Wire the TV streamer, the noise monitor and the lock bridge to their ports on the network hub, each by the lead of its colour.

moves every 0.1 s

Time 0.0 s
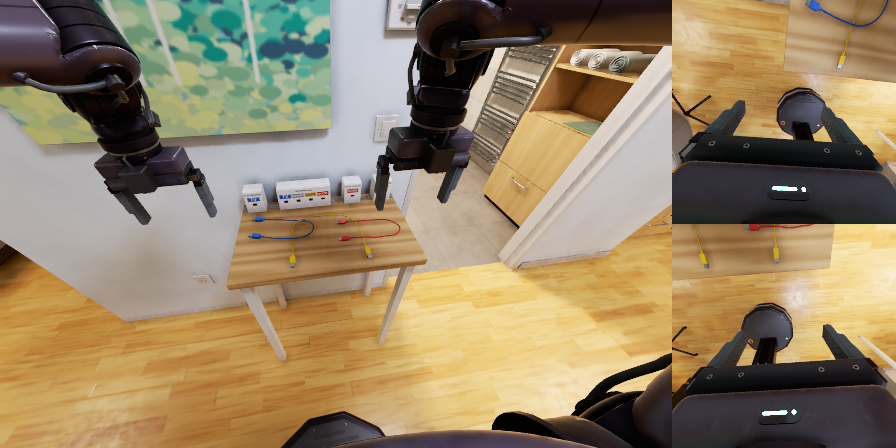C544 R537565331500600500598500517110e591497278 L428574331500600500598500517110e409500257

R500499499 L500499499
R500498499 L500498499
R500495499e498496502 L500495498e501496503
R501491498e499491502 L500491498e501491502
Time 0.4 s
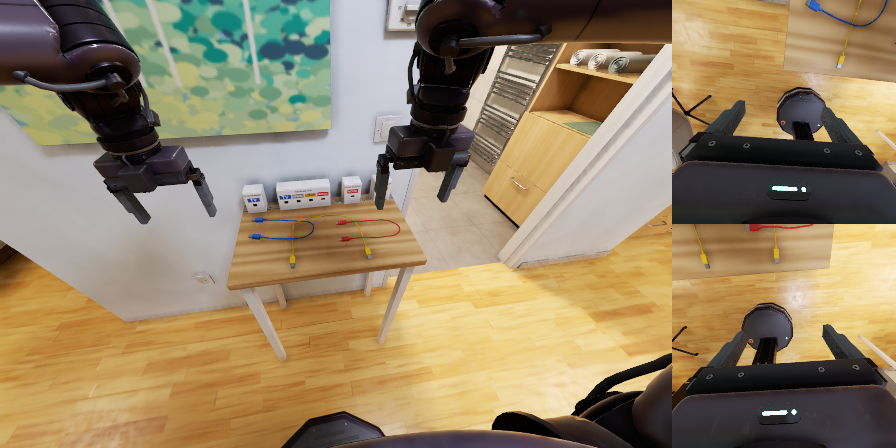C544 R537565331500600500598500517110e591497278 L428574331500600500598500517110e409500257

R501486498e499486502 L500486499e501487503
R500482499e498482502 L500482499e501483503
R500478499e497479502 L501478499e502480503
R500476499e497478501 L500475498e503479502
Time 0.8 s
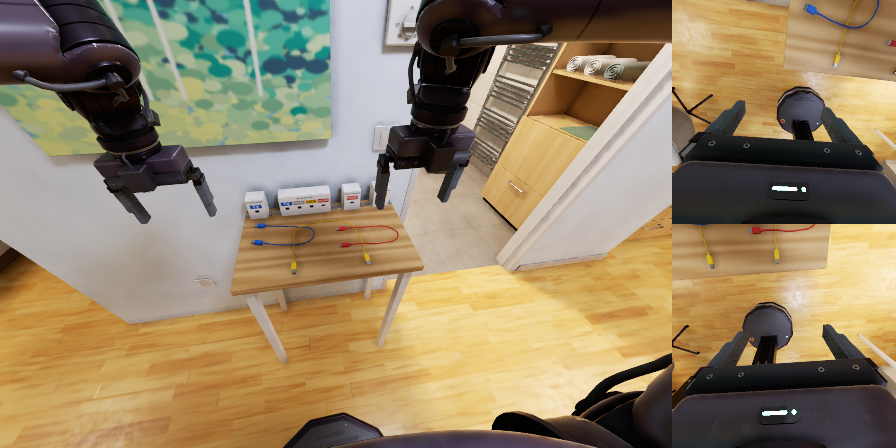C544 R537564331500600500598500517110e591498278 L428573331500600500598500517110e409501257

R500475499e496478501 L500475498e503479502
R500476498e497478501 L500476499e503479503
R500478498e498479502 L501478499e502480503
R500479499e498480502 L501480499e502480503
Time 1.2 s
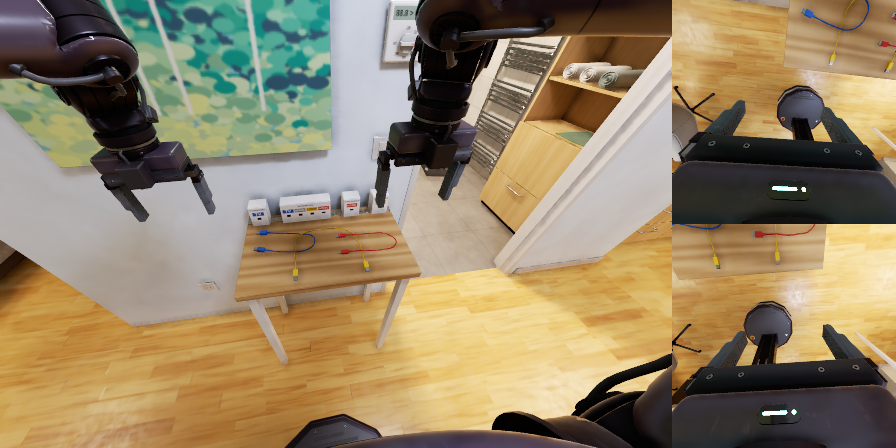C544 R537563331500600500598500517110e590497277 L428572331500600500598500517110e409500257

R500479499e498480502 L500480499e502480503
R500480499e498480502 L500480499e501481503
R500480499e498480502 L500479498e501481503
R501480498e498480502 L500480498e501481503
